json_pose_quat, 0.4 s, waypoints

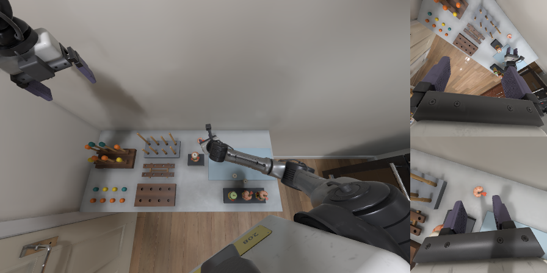R 447 -172 153, 67 -2 -74, -3 -100 1, 48. L 593 134 637, 0 0 -100, 0 -100 0, 94. Base. Head -30 69. Camera 208 -28 925, 31 -18 -93, -50 -86 0
{"right": {"position": [0.447, -0.172, 0.153], "rotation": [0.008, 0.933, -0.011, 0.359], "gripper": 0.048}, "left": {"position": [0.593, 0.134, 0.637], "rotation": [0.000, -1.000, 0.000, 0.000], "gripper": 0.094}, "base": [0.000, 0.000, 0.000], "head": [-0.526, 1.200]}

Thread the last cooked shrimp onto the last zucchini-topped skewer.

{"right": {"position": [0.519, -0.162, 0.067], "rotation": [-0.036, 0.928, 0.098, 0.357]}}
